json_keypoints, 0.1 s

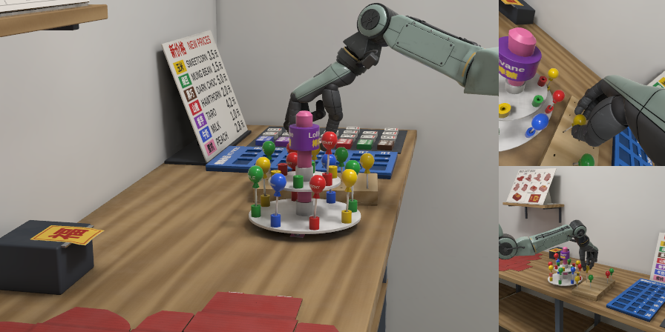R 665 -249 973, 0 0 -100, 100 9 0, 20, tips 19 36 149, 30 75 149, 8 76 150, -13 50 70. Base. Camera 317 1330 1324, 28 -93 -24, -96 -29 -2
{"arm": {"points": [664.8, -248.5, 1092.7, 644.8, -250.3, 972.6, 685.1, -246.7, 972.7], "thumb": [19.3, 36.1, 148.7], "index": [30.5, 75.4, 149.4], "middle": [8.1, 76.0, 149.6], "ring": [-13.5, 49.8, 69.6]}, "base": [0.0, 0.0, 0.000]}

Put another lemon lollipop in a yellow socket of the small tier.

{"arm": {"points": [665.1, -248.7, 1101.5, 652.2, -249.7, 981.6, 677.7, -247.4, 981.5], "thumb": [19.3, 42.2, 147.7], "index": [29.9, 73.3, 148.6], "middle": [8.1, 72.0, 148.7], "ring": [-13.5, 50.3, 68.5]}}
